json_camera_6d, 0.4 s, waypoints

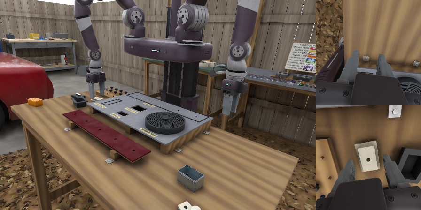R -344 -61 1153, -4 94 35, -57 26 -78, 58. L 277 19 785, -4 94 35, -73 21 -66, 38. Base. Camera 413, 5 -94 -35
{"right": {"position": [-0.344, -0.061, 1.153], "rotation": [0.819, 0.230, -0.526, -0.573, 0.261, -0.777], "gripper": 0.058}, "left": {"position": [0.277, 0.019, 0.785], "rotation": [0.687, 0.280, -0.670, -0.725, 0.208, -0.656], "gripper": 0.038}, "base": [0.000, 0.000, 0.000]}

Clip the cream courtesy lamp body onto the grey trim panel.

{"right": {"position": [-0.345, -0.043, 1.161], "rotation": [0.813, 0.235, -0.533, -0.580, 0.259, -0.772], "gripper": 0.058}, "left": {"position": [0.277, 0.019, 0.785], "rotation": [0.687, 0.280, -0.670, -0.725, 0.209, -0.656], "gripper": 0.038}, "base": [0.000, 0.000, 0.000]}
